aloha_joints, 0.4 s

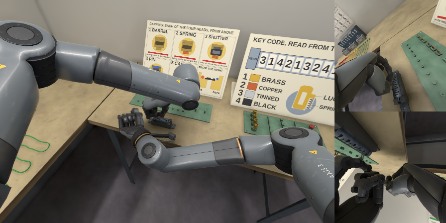R joints 64 25 -95 99 -37 -52 -42, 529 191 918, 81 37 46, 16 61 -78, 0, tips 38 63 102, 25 42 64, 6 40 65, -13 37 59. L joints 98 39 -100 102 91 -101 167, 542 95 863, 0 0 -100, -4 -100 0, 0, tips 17 -39 107, 24 -50 109, 6 -44 66, -13 -42 59. Torso joints 567. Base. Head 6 46. Camera 130 8 1323, 69 7 -72, 10 -99 0
[1.717, 0.677, -1.747, 1.780, 1.587, -1.757, 2.913, 0.00, 0.017, -0.039, 0.107, 0.024, -0.050, 0.109, 0.006, -0.044, 0.066, -0.013, -0.042, 0.059, 1.111, 0.437, -1.656, 1.720, -0.652, -0.904, -0.730, 0.00, 0.038, 0.063, 0.102, 0.025, 0.042, 0.064, 0.006, 0.040, 0.065, -0.013, 0.037, 0.059, 0.567, 0.000, 0.000, 0.000, 0.100, 0.804]

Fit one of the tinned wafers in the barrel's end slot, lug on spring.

[1.715, 0.677, -1.749, 1.780, 1.584, -1.755, 2.915, 0.00, 0.018, -0.042, 0.106, 0.024, -0.047, 0.107, 0.006, -0.044, 0.067, -0.013, -0.041, 0.059, 1.111, 0.437, -1.656, 1.720, -0.652, -0.904, -0.730, 0.00, 0.037, 0.064, 0.102, 0.025, 0.042, 0.064, 0.006, 0.040, 0.065, -0.013, 0.037, 0.060, 0.567, 0.000, 0.000, 0.000, 0.100, 0.804]
